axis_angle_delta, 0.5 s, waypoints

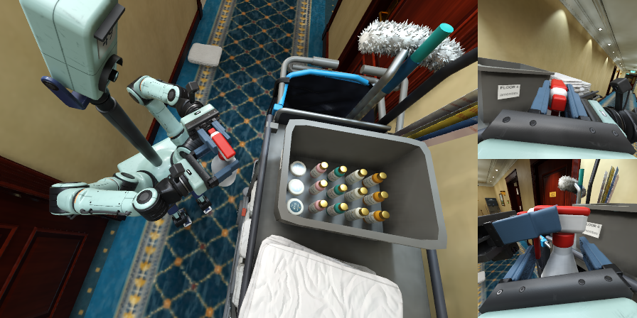R 220 194 1416, -7 100 -2, 98 7 19, 84. L 212 189 1475, 97 2 24, 1 -100 1, 30. Camera 428 67 1956, -30 26 -92, 57 82 5

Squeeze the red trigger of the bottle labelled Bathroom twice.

right position: 0.0 0.0 0.0; rotation: -0.64 -0.63 -0.44 0.2; gripper: 4.1
left position: 0.0 0.0 0.2; rotation: -0.03 -1.00 0.04 0.3; gripper: 0.0
